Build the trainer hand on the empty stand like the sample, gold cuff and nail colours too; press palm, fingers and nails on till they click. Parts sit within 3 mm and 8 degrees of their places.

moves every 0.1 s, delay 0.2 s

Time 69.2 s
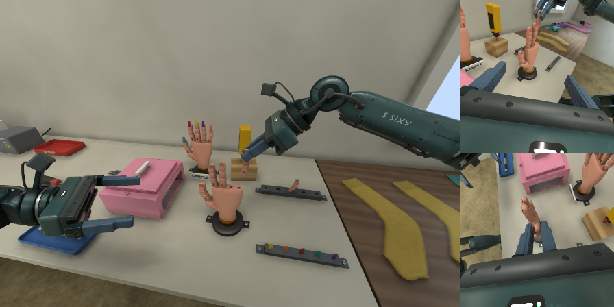C532 R503556340431571512517500598015e604535295 L447567317592522532533500406110e364542233

R492512497
R498504499
R500500500
hold
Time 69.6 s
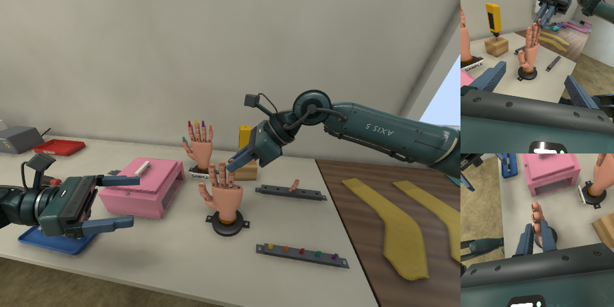C532 R498560337431571512517500599015e602537297 L447567317592522532533500406110e364541233

hold
R501502502
R502505502501499501500
R501508502e503502498
R501510501500500500500
R500514500
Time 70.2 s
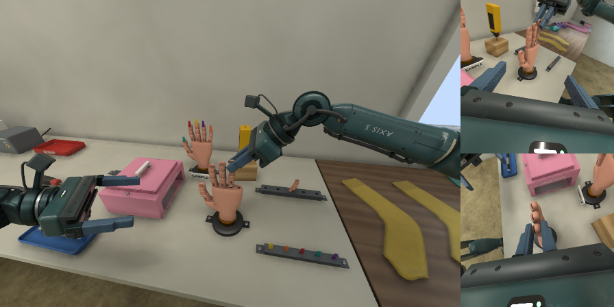C532 R499561338430570512516499599015e602538296 L447567317592522532533500406110e364541233

R500522500
R500529501
R498530501
R500525501
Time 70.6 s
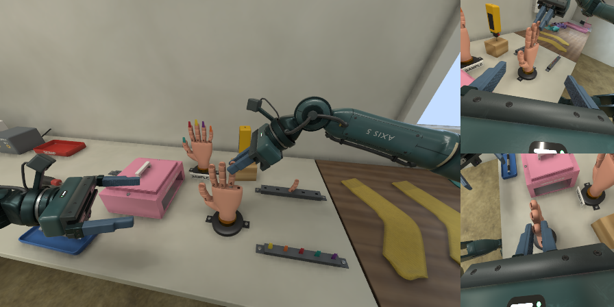C532 R499564338429569513517499599016e603539296 L447567317592522532533500406110e364542234

hold
hold
hold
R500518501
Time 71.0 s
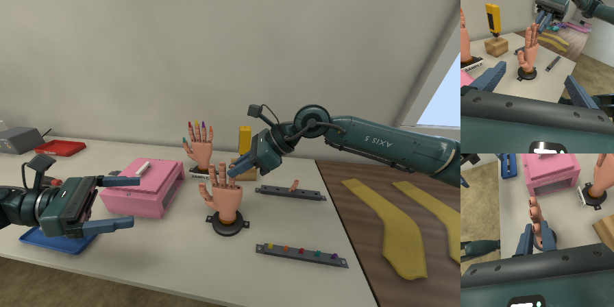C531 R499565338428568513517498599015e604540296 L447567317592522532533500406110e364542234

R500511501
R500504501
R500499501
R500497501
hold
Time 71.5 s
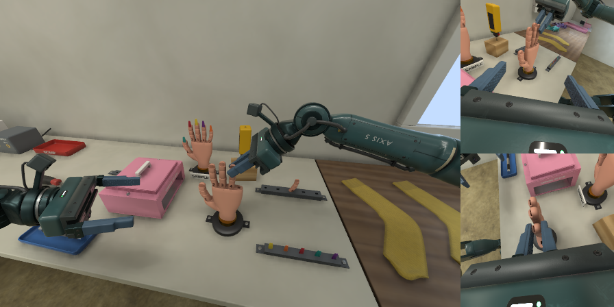C532 R499564338429569512516499599015e603539296 L447567317592522532533500406110e364542233

hold
R500497501500500500515
hold
hold
hold
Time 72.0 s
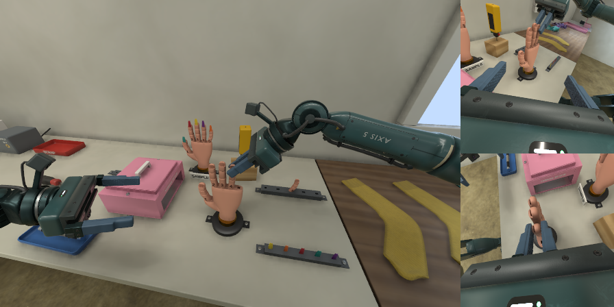C532 R499564338430570512516500599015e602539296 L447567317592522532533500406110e364541233

hold
hold
hold
hold
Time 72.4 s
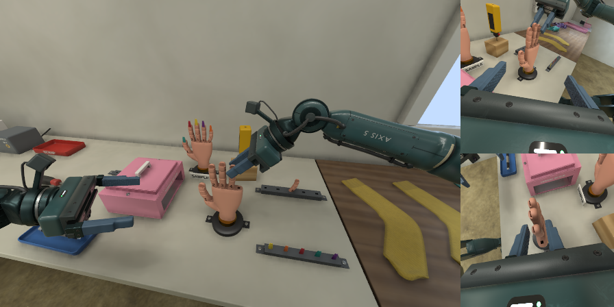C532 R499564338430570512516500599030e602538296 L447567317592522532533500406110e364541233

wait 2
R505487500
R512477500
R526484507500501500500
R539502514500501501500
R546516518
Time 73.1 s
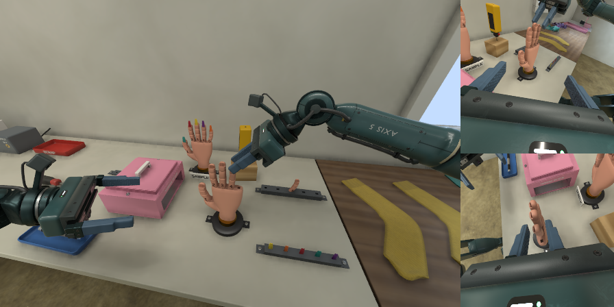C532 R502558338430570512516499599030e605537294 L447567317592522532533500406110e364542233

R546524519500500501500
R545527520500500501500e517514482
R546528520500501501500e515511483
R546527520500501501500
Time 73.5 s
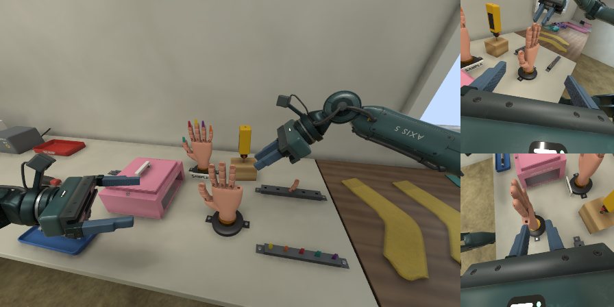C532 R520564346429569513517500599030e613543287 L447567317592522532533500406110e364541233

R545527520500501501503
R544526520
R544527520501500501500
R540529524
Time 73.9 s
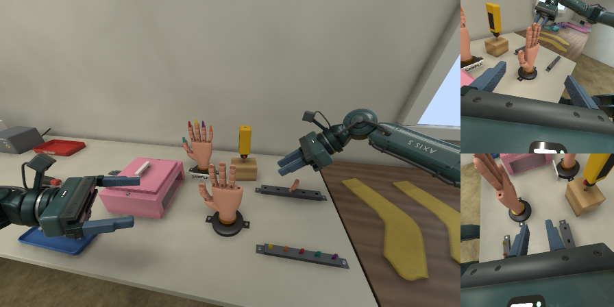C532 R539576354428568514518500598033e617548282 L447568317592522532533500406110e364542233

R533531527500501501500
R520529525
R511523520
R504512512
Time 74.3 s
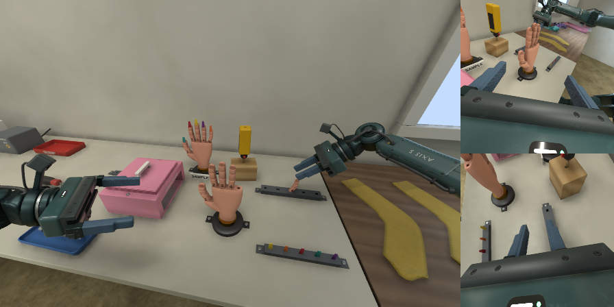C532 R555588364427567514519500598033e614553285 L447568317592522532533500406110e364542233

hold
hold
hold
R499510500500499500500
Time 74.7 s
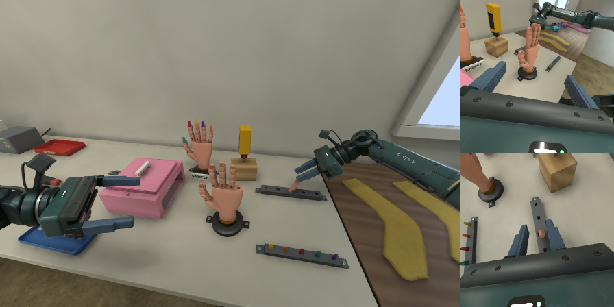C532 R557592368427567514519500598033e611554287 L447568317592522532533500406110e364542233

R499520501500498499500
R499525501
R500521500
R500513499
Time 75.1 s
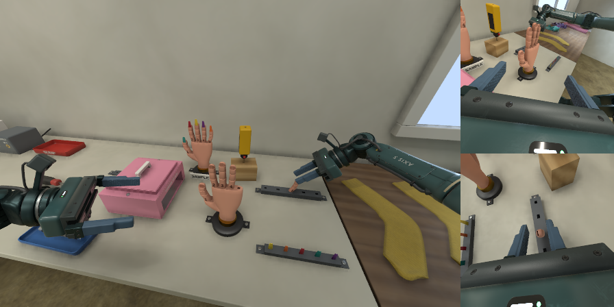C532 R556597369427567513517500598033e610557288 L447568317592522532533500406110e364542233

R500505500
hold
R500500500500500500467
hold
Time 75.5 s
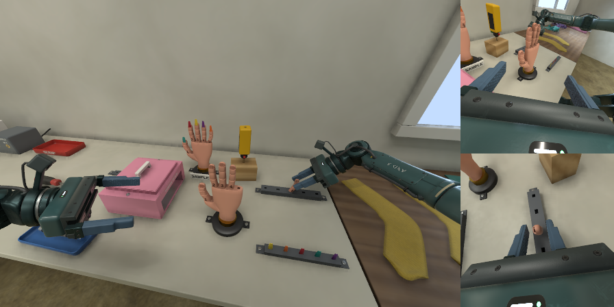C532 R556602369427567513517500599033e609558288 L447568317592522532533500406110e364542233

hold
hold
hold
hold
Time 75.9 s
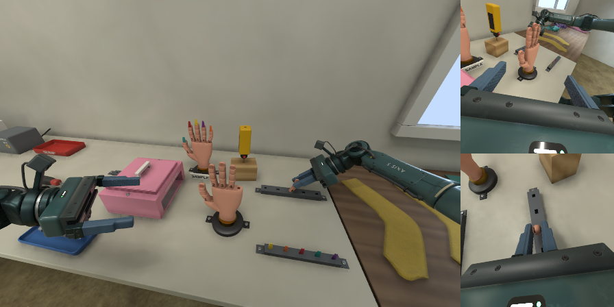C532 R556602369427567513517500599015e609558288 L447568317592522532533500406110e364542233

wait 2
R501491500
R501481498
R499469492
R495464482e516484488
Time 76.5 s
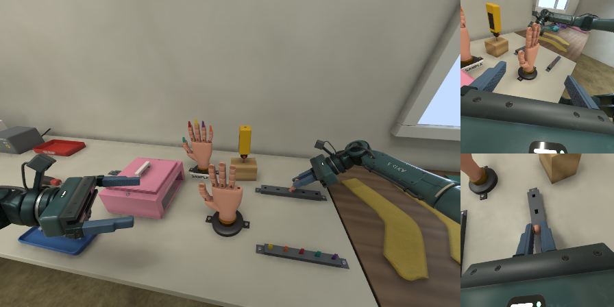C532 R556600369427567513517500598014e610557287 L447568317592522532533500406110e364542233

R491464470e522483479
R486469462e523485474
R476471466500499500500
R466471474499499499500
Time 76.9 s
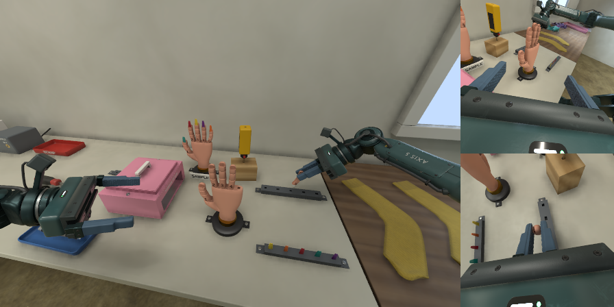C532 R554586359427568513518499598014e619550279 L447567317592522532533500406110e364541233

R459470481
R457469483500500499500
R457470485500500499500
R458470485500499498500
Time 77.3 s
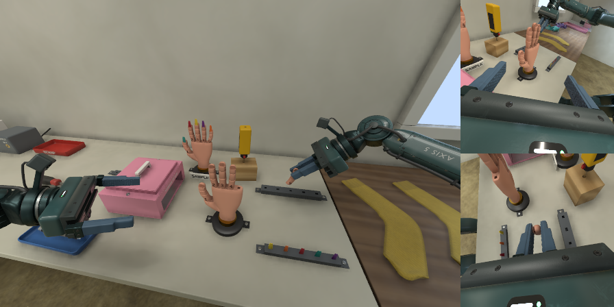C532 R540574349428569512517500599014e619546280 L447567317592522532533500406110e364542233

R457470485
R457473484499500499500e484483518
R456486483e484486517
R457500482500500499500
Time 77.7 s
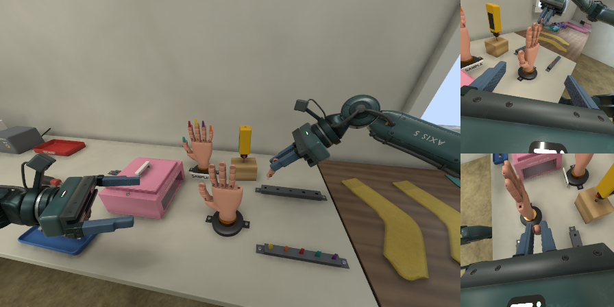C532 R522561342430570512516499599014e613540287 L447567317592522532533500406110e364541233

R468512487
R481516492
R492512496
R497505499
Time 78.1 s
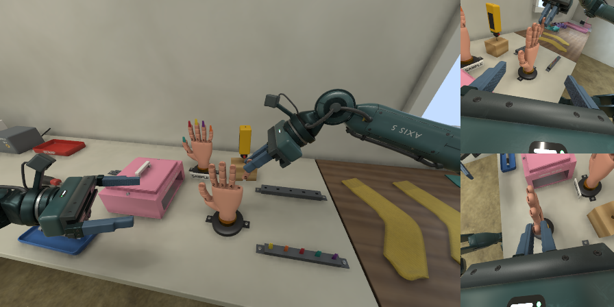C532 R507562336431571512517499599014e608538292 L448567317592522532533500406110e364542233

R500501500
hold
hold
R500501503
R500502505
